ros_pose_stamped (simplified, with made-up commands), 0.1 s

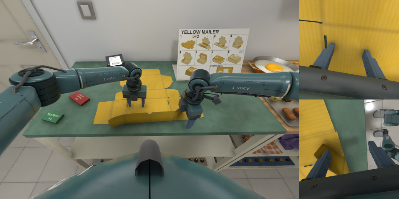R 418 -163 57, -1 0 -100, -100 -8 1, 79. L 530 70 15, 0 0 -100, -5 -100 0, 60. Base. Head 0 48. Camera 105 0 523, 67 0 -74, 0 -100 0
right_pose: {position: {x: 0.4177, y: -0.1628, z: 0.0567}, orientation: {x: 0.734, y: -0.679, z: -0.002, w: 0.003}}
right_gripper: {position: 0.0794}
left_pose: {position: {x: 0.5299, y: 0.0705, z: 0.0148}, orientation: {x: -1.000, y: 0.027, z: 0.002, w: 0.000}}
left_gripper: {position: 0.0596}
base: {forward: 0.0000, left: 0.0000, turn_left: 0.000}
head: {pan: 0.000, tilt: 0.837}

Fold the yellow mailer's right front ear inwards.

right_pose: {position: {x: 0.4427, y: -0.1328, z: 0.0557}, orientation: {x: 0.735, y: -0.678, z: -0.001, w: 0.002}}
right_gripper: {position: 0.0798}
left_pose: {position: {x: 0.5299, y: 0.0705, z: 0.0008}, orientation: {x: -0.999, y: 0.033, z: 0.004, w: -0.001}}
base: {forward: 0.0002, left: 0.0000, turn_left: 0.000}
head: {pan: -0.001, tilt: 0.835}
